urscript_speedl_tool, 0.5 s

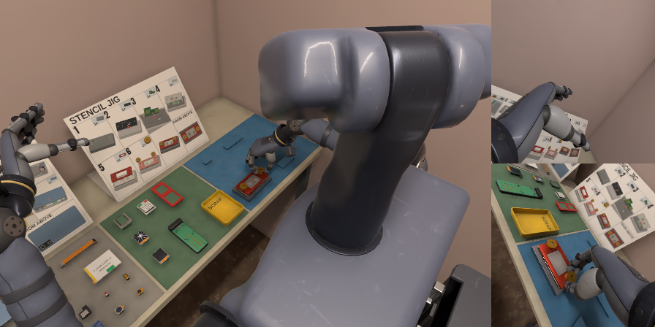R 51 777 761, 0 100 0, -99 0 14, 17, tips 14 30 124, 24 62 125, 6 63 125, -9 40 60, -21 40 55. L -355 383 492, 49 9 87, 82 29 -49, 96, tips 15 12 123, 21 -106 124, 4 -106 125, -13 -107 122, -28 -104 102. Base. Camera 824, 0 70 71, 100 0 0

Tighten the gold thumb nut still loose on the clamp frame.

speedl(in_tool([-0.001, 0.000, -0.001, 0.00, 0.00, 2.03]), a=5) # right
rq_move(246) # right
set_thumb([0.001, -0.014, 0.003]) # right
set_index([0.001, 0.006, 0.002]) # right
set_middle([0.000, 0.008, 0.004]) # right
set_ring([-0.002, 0.002, -0.003]) # right
set_little([-0.001, 0.000, -0.005]) # right
speedl(in_tool([0.000, 0.001, 0.001, 0.00, 0.00, 0.00]), a=5) # left
rq_move(0) # left
set_thumb([0.000, 0.000, 0.000]) # left
set_index([0.000, 0.000, 0.000]) # left
set_middle([0.000, 0.000, 0.000]) # left
set_ring([0.000, 0.000, 0.000]) # left
set_little([0.000, 0.000, 0.000]) # left
set_base([0.000, 0.000, 0.000])
